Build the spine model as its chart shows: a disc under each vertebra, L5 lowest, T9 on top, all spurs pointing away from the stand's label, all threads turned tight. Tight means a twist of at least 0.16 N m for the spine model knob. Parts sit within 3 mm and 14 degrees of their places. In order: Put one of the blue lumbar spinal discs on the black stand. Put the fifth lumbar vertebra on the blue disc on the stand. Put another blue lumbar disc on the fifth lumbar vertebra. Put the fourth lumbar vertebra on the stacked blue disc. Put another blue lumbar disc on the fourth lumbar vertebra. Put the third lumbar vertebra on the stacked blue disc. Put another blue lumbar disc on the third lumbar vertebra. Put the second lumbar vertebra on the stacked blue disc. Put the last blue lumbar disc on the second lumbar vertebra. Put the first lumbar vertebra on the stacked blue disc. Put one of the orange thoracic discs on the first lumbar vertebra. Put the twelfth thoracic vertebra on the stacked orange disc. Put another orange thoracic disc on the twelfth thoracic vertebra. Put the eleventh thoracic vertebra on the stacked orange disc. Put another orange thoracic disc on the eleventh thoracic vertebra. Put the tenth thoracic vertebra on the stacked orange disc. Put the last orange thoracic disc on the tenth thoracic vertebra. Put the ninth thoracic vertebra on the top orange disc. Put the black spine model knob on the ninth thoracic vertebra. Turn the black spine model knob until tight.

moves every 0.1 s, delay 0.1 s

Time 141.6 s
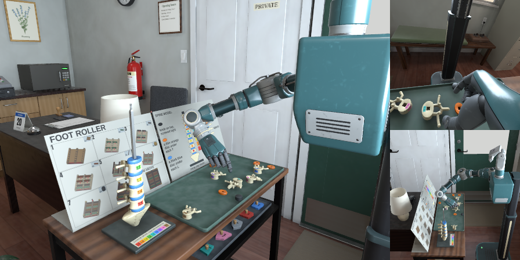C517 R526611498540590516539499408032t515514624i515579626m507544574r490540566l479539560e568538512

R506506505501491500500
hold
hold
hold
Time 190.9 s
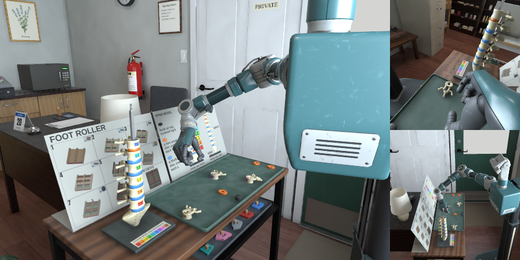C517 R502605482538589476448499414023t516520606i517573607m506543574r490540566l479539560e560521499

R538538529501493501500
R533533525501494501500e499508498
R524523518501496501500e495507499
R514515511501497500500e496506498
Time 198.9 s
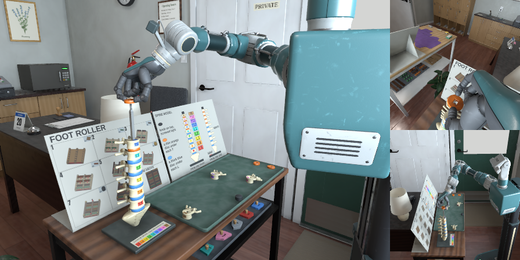C517 R452538432481590460410500543013t517527607i517566608m506545562r490543556l478542551e545501496

R500513498
R500514498
R501516499
R501525499
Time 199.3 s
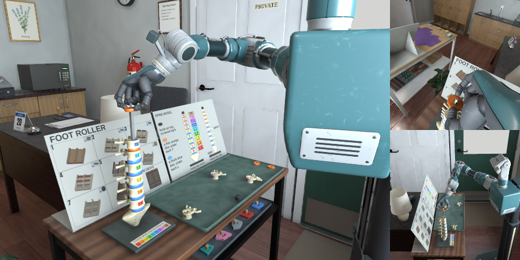C517 R452543432481590460410500543013t517527607i517566608m506545562r490543556l478542551e545503497

R501534498
R501538498e500512501
R501534499
R501524499
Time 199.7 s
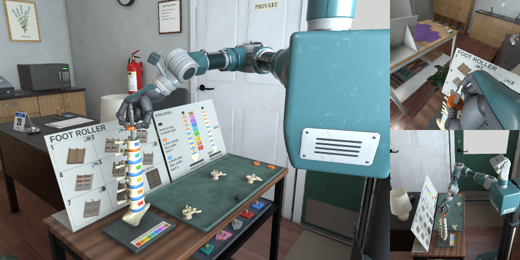C517 R452557432481590460410500543013t517527607i517566608m506545562r490543556l478542551e545508497

R501516499
R500507498
hold
hold
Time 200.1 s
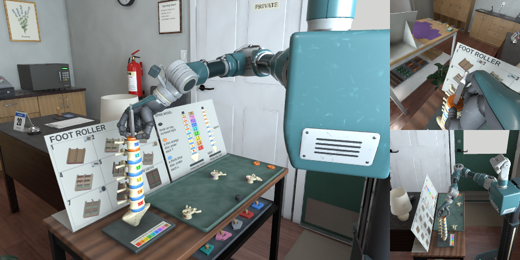C517 R452563432481590460410500543013t517527607i517565608m506545562r490543556l478542551e544511497

R501500499
Rt501505498i501495499
Rt500502499i500498499
R501499498t500499500i500501500
R500498498
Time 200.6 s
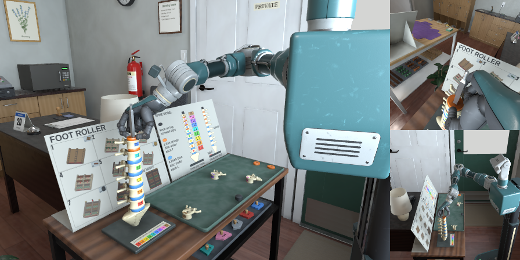C517 R453563432481590460410500543013t517527607i517566608m506545562r490543556l478542551e544511497

R500497499t499497500i500502500
R502493502t500497501i500502500
R503489504t499494500i499506500m500500502r500499501l500499501
R504486505i499506500m500499506r500499502
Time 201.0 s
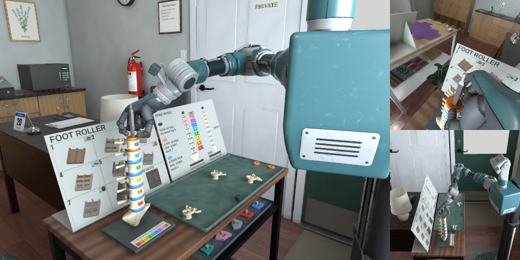C517 R453561432481590460410500543018t517524607i517568608m506545562r490543556l478542551e545511497

R504486504m500500507r500498506l501498505
R503491502m500500506r500499504l501499504
R501496500m500500506r500498507l501499506
R500499499r500499505l500499504
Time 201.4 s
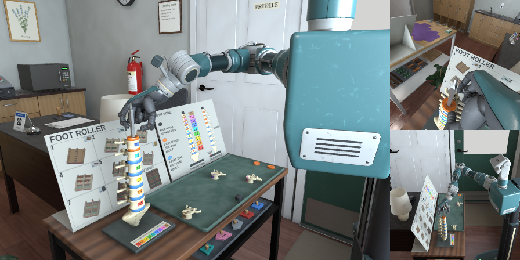C517 R454557434481590460410500543024t516519607i516574608m506544570r490541561l479540555e548509498

Rl500499504
Rm500500501r500500501l500500501
Rt500499503i499503505m500500501
Rt501491513i498513514
Rt502480517i498524516
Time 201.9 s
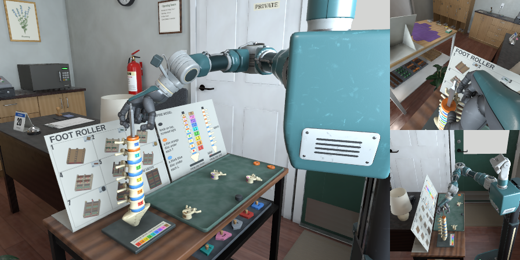C517 R454557434481590460410500543025t516519607i516575609m506544574r490540565l478539559e548509498

Rt497472512i500526509r500500501l500500501
Rt500478504i501517502
Rt499489499
Rt500495499
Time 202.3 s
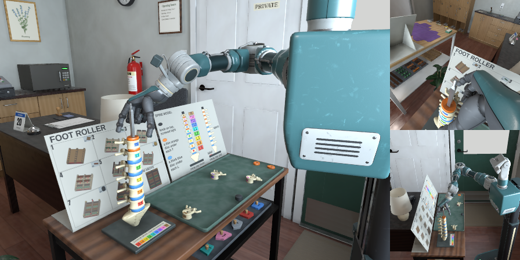C517 R454557434481590460410500543066t515493624i515604624m506544574r490540566l478539559e548509498

hold
hold
R503497504t499508502i500498501
R506494512t500512502i500492502
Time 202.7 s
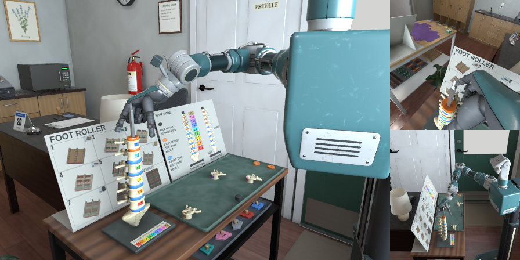C517 R454556435481590460410500543070t515489623i515605624m506544574r490540566l478539560e549509498

R511491523t500511501i500489501
R515492532500501501500t500511500i500488501
R516506537500504500500t500509500i500489500
R515525538500506500500t500510500i500489500e536509503
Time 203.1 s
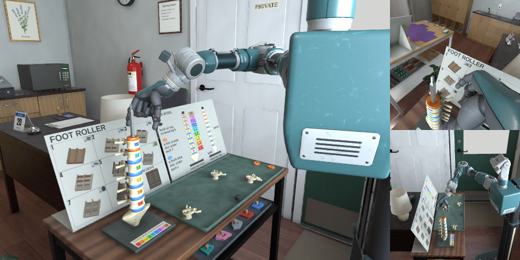C517 R459554445480590461410499544051t515502625i515592626m506544574r490540566l478539560e558510499

R512541536500507500500t500511500i500489500e529510501
R511548533500508500500t500510500i500489500
R510551530500509500500t500500499i500499500
R510550529501509500500t500505499i500494499m500500499r500500499l501500499
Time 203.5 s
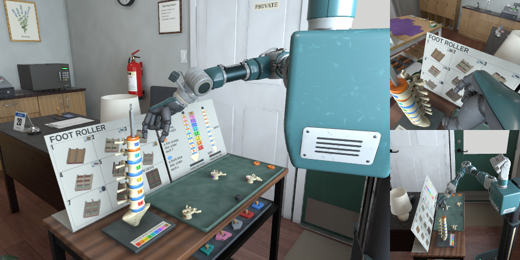C517 R464571460477590462415500553032t515514625i515579626m506544574r490540566l478539560e570514500

R509545526501508500500t500501500i500498500m500499500r499500500l501500500
R508537521500506500500t500504500i500497500m500500501r500500501
R506526514500504500500t500503500i500497500m500500501r500500501
R504516509500503500500t500508499i501492499m500500498r500500498l500500498
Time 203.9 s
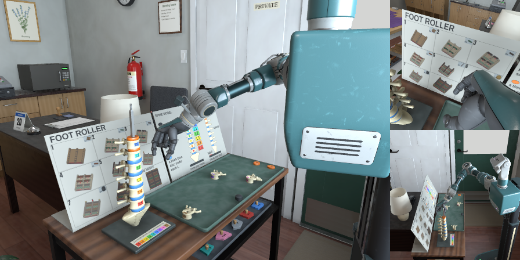C517 R468588470473590465421500561028t515516624i515576626m506543574r490540566l479539559e574518499

R502507503501502500500t500501500i500501500m500500499r500500499l500499500
Ri500503500
R500499498m500500501r500500501l500500501
R500499499
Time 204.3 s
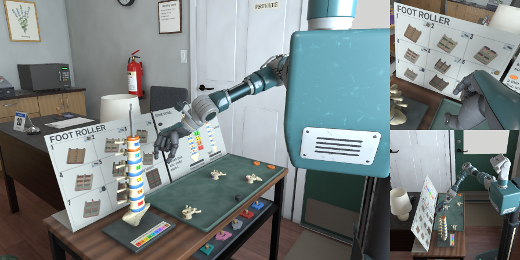C517 R468591472473590466422500563026t515518624i515576625m506543574r490540565l479539559e574518499

Rt500499500 B500499499
B499497491
B498494475
B497490456
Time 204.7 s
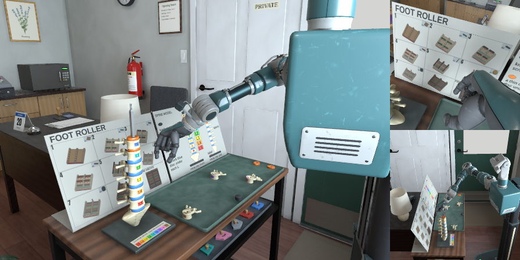C517 R471591475472590467424500565027t515518624i515576625m506543574r490540566l478539559e578518500

B497486441
B496483432
B495482429
B495483432
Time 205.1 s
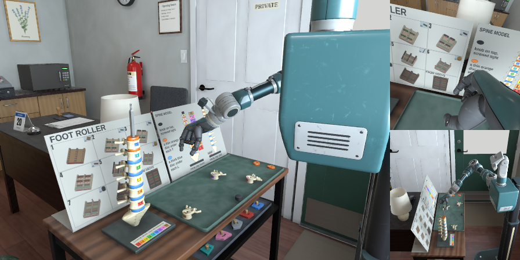C517 R496591497466590472437500578027t515518624i515576625m506543574r490540566l478539559e605518501

B496485441
B497489454
B498493472
B500498489
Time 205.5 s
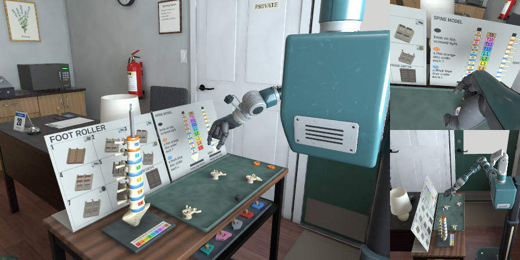C517 R516591509463590477448500585027t515518624i515576625m506543574r490540566l478539559e623518499

hold
hold
hold
hold
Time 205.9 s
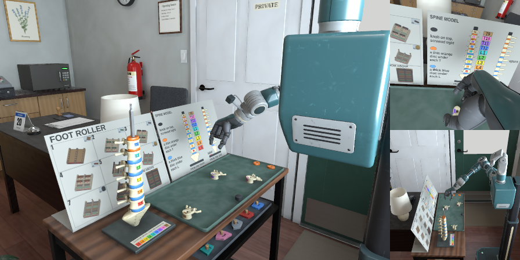C517 R516591509463590478448500586027t515518624i515576625m506543574r490540566l478539559e625519499

hold
hold
hold
R502506502500501500500
R506515507500502500500
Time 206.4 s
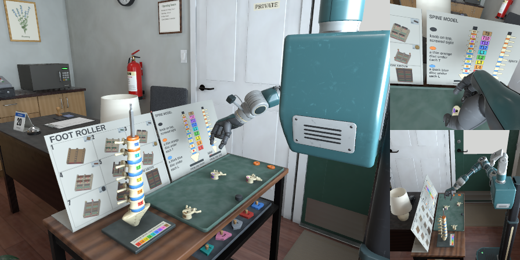C517 R517591509463590478448500586027t515518624i515576625m506543574r490540566l478539559e625519498

R510528513500504500500
R513537518500506500500
R515541520500507500500
R514540520501507500500
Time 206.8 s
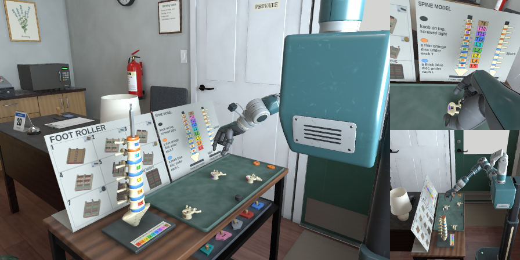C517 R520601514462590479453500588027t515518624i515576625m506543574r490540566l478539559e625521499

R511530515501505500500
R507519509500503500500
R504508503
R502503500
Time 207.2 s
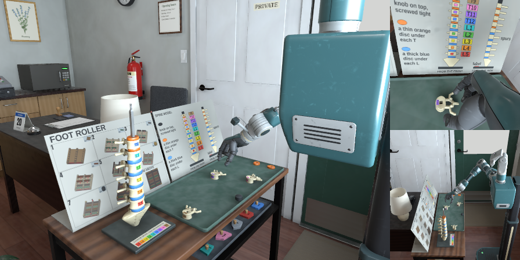C517 R526615521460590482459500591027t515518624i515576625m506543574r490540566l478539559e623525499

hold
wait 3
R499499499
hold
hold
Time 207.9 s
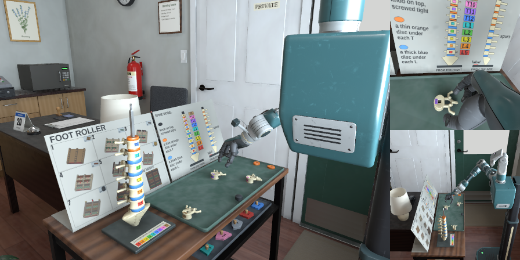C517 R525615521460590482459500591027t515518624i515576625m506543574r490540566l478539559e623525499

hold
R495503498
R489508498
R481515497
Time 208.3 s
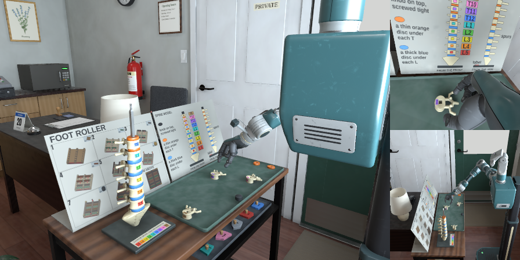C517 R524616521460590482459500591027t515518624i515576625m506543574r490540566l478539559e622526499

R478519496e475513506
R483521496e478514504
R492521498e486513501
R499518498e492512499
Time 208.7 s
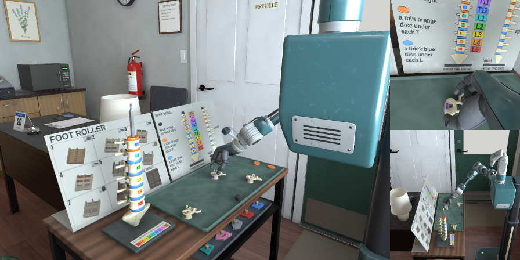C517 R517624521460590482459500591027t515518624i515576625m506543574r490540566l478539559e613531502

R500512498e496508499
R500506499e497504500
hold
hold
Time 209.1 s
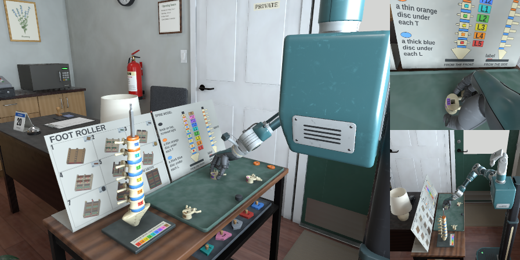C517 R517629521460590482459500591027t515518624i515576625m506543574r490540566l478539559e611534502

hold
Rt500503500i500498500
Rt500505500i500496500
Ri500496500
Rt500504500i500496500
Rt500504500i500496500
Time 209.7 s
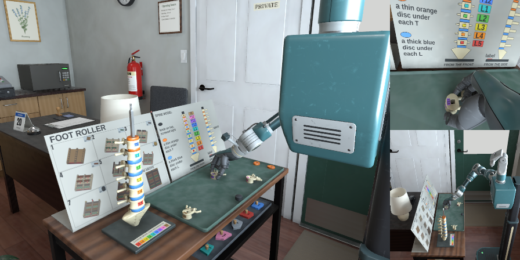C517 R517629521460590482459500591022t515521624i515573625m506543574r490540566l478539559e611534502

Ri500496500
Rt500499500i499500500
Rt500504499i500495499
Rt501510498i501490498m500500497r500500497l501500497
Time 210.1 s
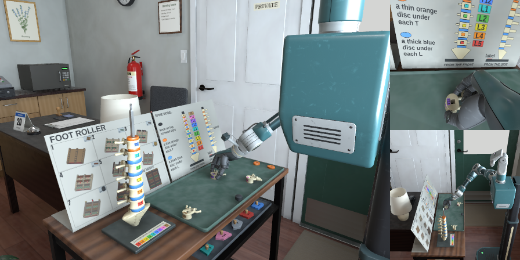C517 R517629521460590482459500591019t515523624i515572625m506543574r490540566l478539559e611534502

Rt501514497i502486497
R500498499m500500497r500500497
R500492499t501514497i502486497m500500497r500500497l501500498
R500484498m500500497l501500498
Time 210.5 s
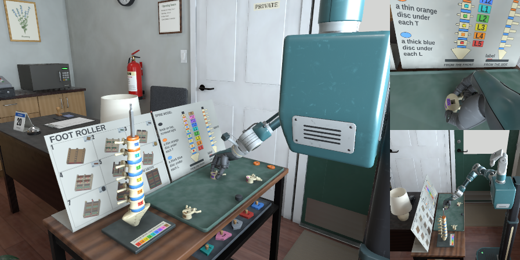C517 R517628521460590482459500591016t515525624i516569625m506543570r490540562l479539556e611534502

R499471496501499500500i501487497m500500497r500500497l500500498
R496461493501497500500m500500497r500500497l500500498
R485454481500493500500
R475453469500488500500m500500497r500501497l500501498
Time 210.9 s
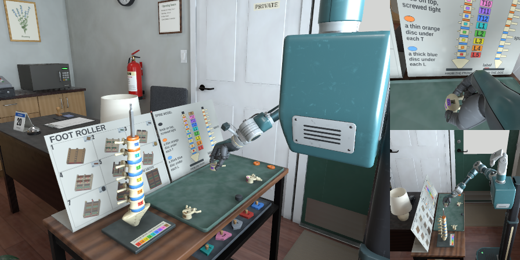C517 R515616519461590482457499590016t515525624i515569625m506543567r490540559l479539554e614529502

R467453461500484500500e487480506
R466454460500483500500
R466454460500482500500t502514497m500501498r500501499l500501499
R467454459499482500500
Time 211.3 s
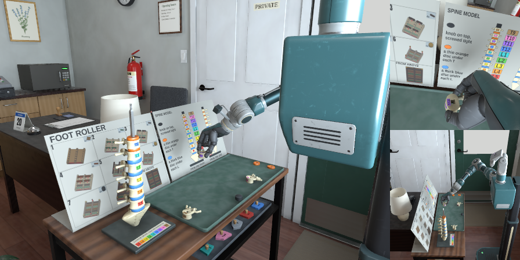C517 R502597505465590474439500579016t515525624i515569625m506543564r490541557l479540552e610521504

R467453459500481500500
R467452459500480500500m500501499r499501499l500501499e472474503
R468451460500479500500e469470502
R468450461500478500500
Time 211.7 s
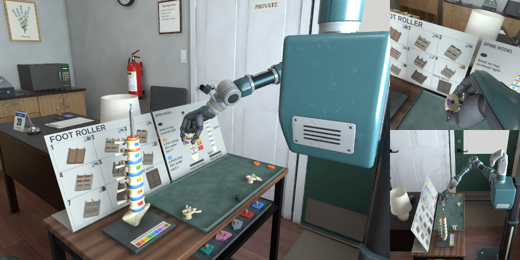C517 R486576487475590464418500557017t515525624i515569625m506545563r490542556l478542551e597509507

R470450461500476500500
R471449461500475500500
R471448461499474501500
R471448460499473501500
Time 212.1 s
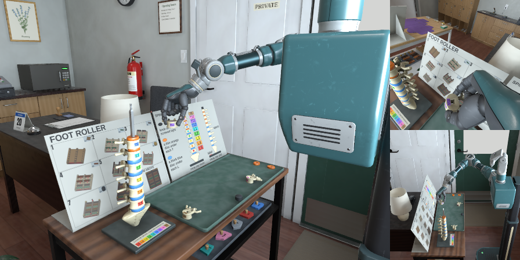C517 R475558474487590459405500530017t515525624i515569625m506545562r490542556l478542551e586501506

R472449460500472500500
R472451459500471500500e451494487
R470457458500472500500e446495482
R469465457500473501500e443498477
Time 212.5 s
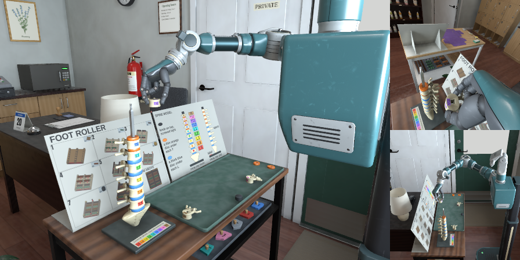C517 R463538459504590457400500491017t515525624i515569625m506545562r490542556l478542551e568498503

R469477458500475500500e444503473
R471486461499479500500e446504470
R478494469499485500500e461504475
R486498479500490501500
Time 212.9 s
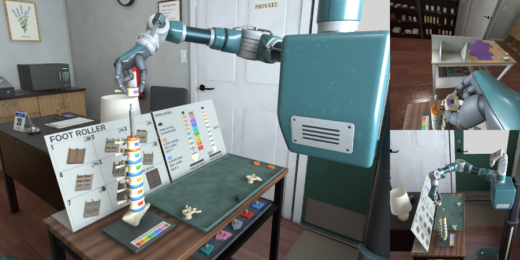C517 R449529442519590460410500457017t515525624i515569625m506545562r490542556l478542551e541497491

R494499490500495501500
hold
hold
hold
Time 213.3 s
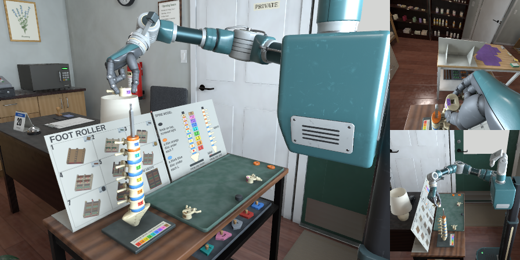C517 R448529440520590461412499453017t515525624i515569625m506545562r490542556l478542551e538498489

hold
hold
R500501498
hold
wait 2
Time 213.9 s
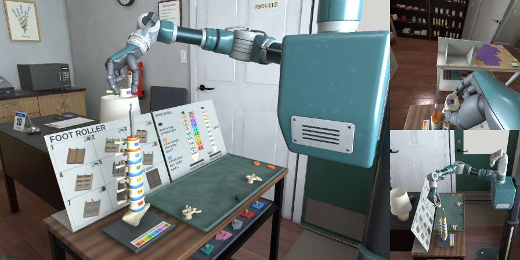C517 R448529440520590461412499453017t515525624i515569625m506545562r490542556l478542551e538498489

R506500492501501500500
R510501486501503500500
R513501483500504500500
R512503484500504500500
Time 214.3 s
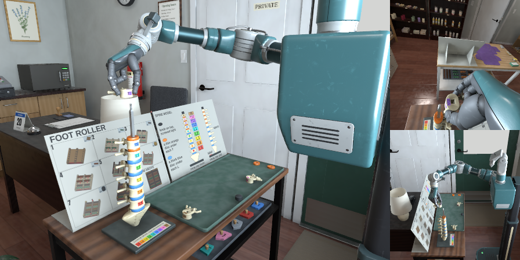C517 R449529438520590461411500455017t515525624i515569625m506545562r490542556l478542551e540498490

R508504488
R503506494
R500508498
R500511499
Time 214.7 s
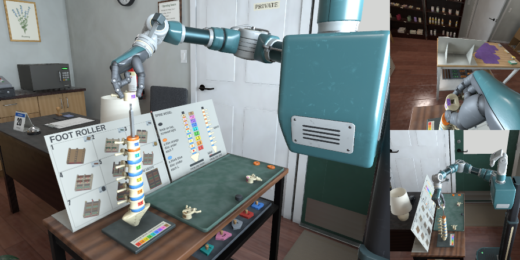C517 R453531433518590460409500458017t515525624i515569625m506545562r490542556l478542551e542497491

R501512498
R501512498e500504501
R501513498
R500515498
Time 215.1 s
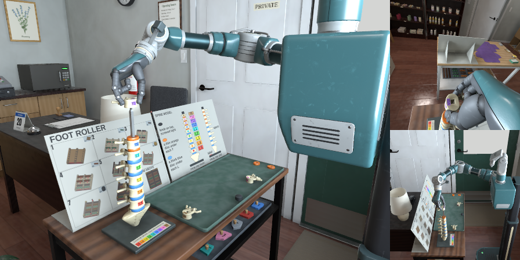C517 R453536433518590460409500458017t515525624i515569625m506545562r490542556l478542551e542500492

R500523499
R500531499
R500534499e498516501
R500532499
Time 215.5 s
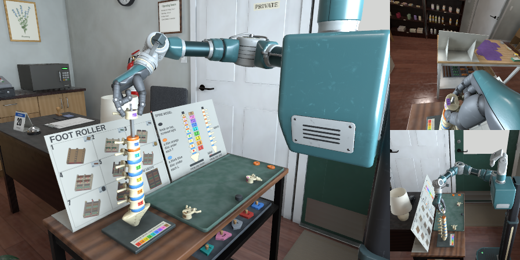C517 R453545433518590460409500458017t516525624i515569625m506545562r490542556l478542551e542504493

R500523499
R500515499
R500506499
hold
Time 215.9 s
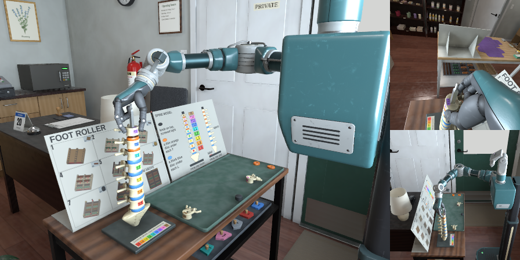C517 R453555433518590460410500457017t516525624i515569625m506545562r490542556l478542551e542509493

hold
R500500499t500514497r500501500
Rt500509498i501494499m500500501
Rt499495502i500507502m500499504r500500501
Rt499478502i499525501m500499506r500499504l500499501
Rt499468499i500531499m500499509r500497505l501498505
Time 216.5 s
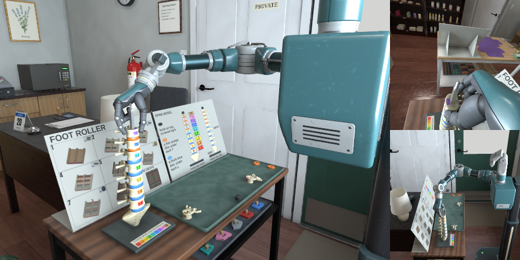C517 R453556433518590460409500458021t516523625i515573627m506544565r490542556l478542551e542509493

Rt500471498m500499508r500499505l501497506
Rt500482497i501514497l501498506
Rt500491498i500507498r500500502
Rr500500502l500500503
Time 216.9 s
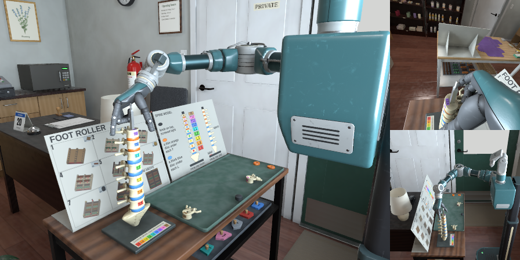C517 R453556433518590460409500458066t515491624i515602625m506543573r490541562l479539557e542509493

R500500498r500500502
Rr500500502
Rr500500502
R500498499t500502501i500492502
R499492502t500508502i500486502
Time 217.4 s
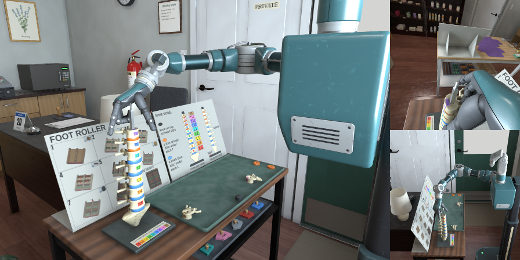C517 R453556433518590460409500458071t515488623i515605624m506543574r490540565l478539560e542509493

R496484507t500511501i500484498
R491478517t500513501i500488494
R487476527i500490487
R490482540i501489485e501498500
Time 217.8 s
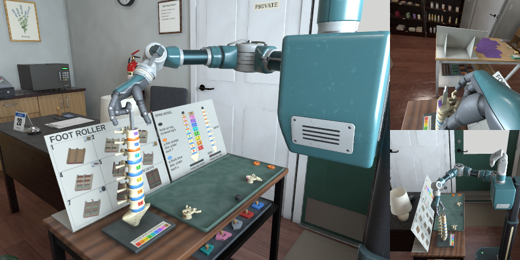C517 R450549439518590460409500458049t515501626i515586621m506543574r490541566l478539560e542508493

R499492548t500501497i501490488e508500505
R517507553t500505493i500497494e522508515
R532519552t500509486i500498499e532515521
R541525550500498500500t500511483i500498500e538517522
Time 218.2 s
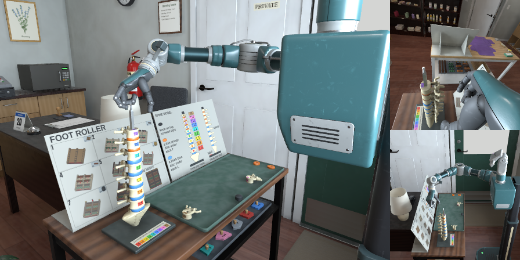C517 R455549461518590460409500458036t515509619i516576607m506543574r490541566l478539560e550510498

R543527547500496500500t501510487e536518519
R543528545500492500500t500500501i500498500e532516514
R544528543501488500500t500501502i501495499m500500499r500500499l501500499
R546529540501484500500t500503499i500501500m500500501r500500501l501500500
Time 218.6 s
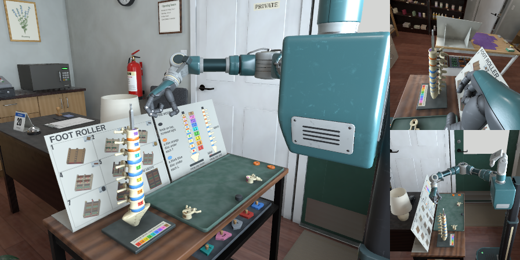C517 R472559478521590462413499451027t516516610i516574608m506543574r490541566l478539560e561515503

R548529538501480499500t500505495i500499499m500500499r500499500l500500499
R550530536500477499500t500506496i500498499m500500497r500500497l500500498e509512502
R550530535500476500500t501501499i500500501m500501500r500500501l500500501e507510501
R550530535501475500500t501501499i500499500m500500501r500500501l500500501e504510500
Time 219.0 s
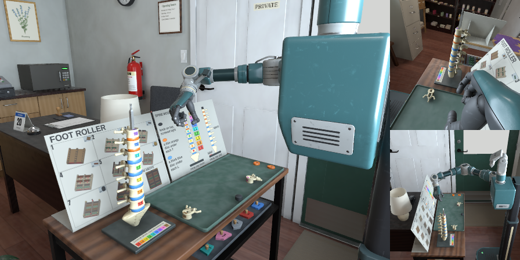C517 R495573496532590470433499426020t516522606i517571607m506543572r490540564l479539558e571522505

R550531535501475499500t501499500i500502501e501511499
R550531534501475499500m500500501e501510499
R550531534501475500500e502510499
R551531534501475500500e502510499
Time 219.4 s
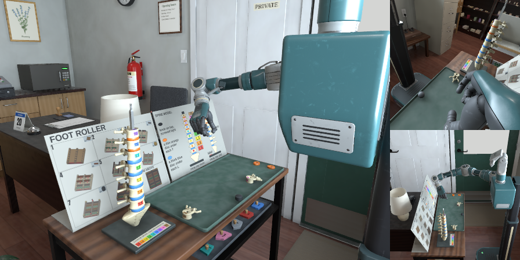C517 R514584508539590481459499409022t517521606i517573608m506543574r490540566l478539560e572525505

R552531533501475499500e502510499
R552532532501475499500e503510499
R551532533502475499500e504510499
R552533532502475500500e507510500
